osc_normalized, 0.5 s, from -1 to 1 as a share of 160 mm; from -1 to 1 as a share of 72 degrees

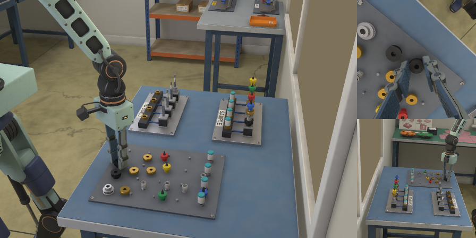R 430 37 21, 0 0 -100, -88 48 0, 26. Base. Camera 863 -750 673, -27 82 -51, 95 31 0

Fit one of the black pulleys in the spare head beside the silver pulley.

[0.000, 0.017, 0.096, 0.000, 0.000, -0.052, 0.71, 0.000, 0.000, 0.000]
